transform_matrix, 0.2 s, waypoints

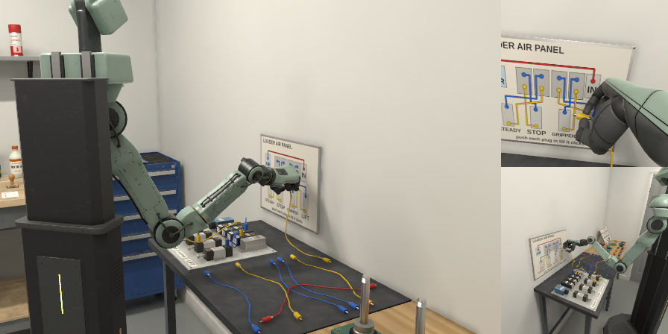R 590 -458 215, 67 -1 -74, 44 -81 40, 0, tips 22 41 128, 25 67 130, 8 54 76, -14 52 67. Base. Camera -1187 -768 651, 95 24 -19, 25 -97 0
matrix: 0.599 0.435 0.672 0.590 0.592 -0.806 -0.006 -0.458 0.539 0.402 -0.740 0.215; gripper: 0.000; thumb: 0.022 0.041 0.128; index: 0.025 0.067 0.130; middle: 0.008 0.054 0.076; ring: -0.014 0.052 0.067
base: 0.000 0.000 0.000

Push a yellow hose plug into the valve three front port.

matrix: 0.591 0.395 0.703 0.546 0.624 -0.777 -0.088 -0.500 0.511 0.491 -0.706 0.260; thumb: 0.024 0.056 0.121; index: 0.028 0.054 0.123; ring: -0.014 0.052 0.068
